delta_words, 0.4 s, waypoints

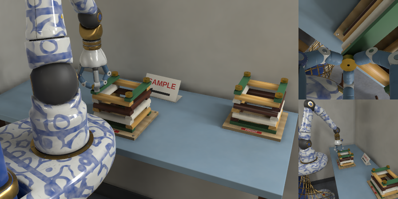R -187 517 1081, -1 100 -1, 97 0 -24, 19, tips 0 -18 131, 15 9 132, -14 9 132. Base. Camera 1463, 0 46 89, 100 0 0

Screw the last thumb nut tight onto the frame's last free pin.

R left 1 up 1 cw 55 tipright 1 close 15t500503498i493497496m506497496 B500500500
